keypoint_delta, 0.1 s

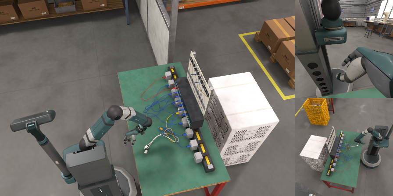R -178 1744 871, -16 76 -62, -97 0 26, 17, tips 15 24 124, 15 69 126, 7 44 74. Base. Camera 1874, -2 80 60, 100 2 0

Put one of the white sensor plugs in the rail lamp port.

R541507511492500500501500499t500500501i500500500m500500500 B500500500
